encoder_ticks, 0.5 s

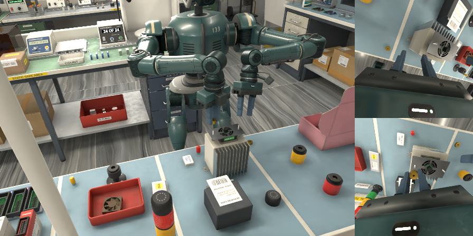R joints 92 12 -80 68 -92 101 -155, 538 -41 235, 0 -1 -100, -52 85 0, 21. L joints 88 42 -87 119 -109 78 101, 457 102 191, 36 -16 -92, 33 -90 29, 41. Torso joints 401. Base. Camera 1288 -219 756, -83 6 -55, 11 99 -5
3092,2183,1141,2821,996,3197,281,21,3054,2528,1059,3402,809,2940,3198,41,401,0,0,2048

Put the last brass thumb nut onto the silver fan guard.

3092,2178,1140,2819,996,3195,281,0,2914,2531,1038,3322,832,2994,3643,41,401,0,0,2048
